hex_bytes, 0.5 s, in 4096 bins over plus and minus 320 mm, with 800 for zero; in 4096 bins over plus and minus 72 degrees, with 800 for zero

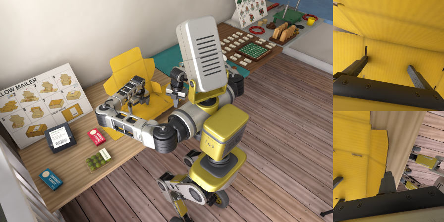R 44 930 939, -2 100 -3, 93 1 -37, 0. L -174 978 967, -8 99 9, 75 0 66, 110. Base. Camera 1773, -1 72 69, 100 1 0

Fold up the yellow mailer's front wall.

86177779D82B796854FFF800800800800800800000800800800
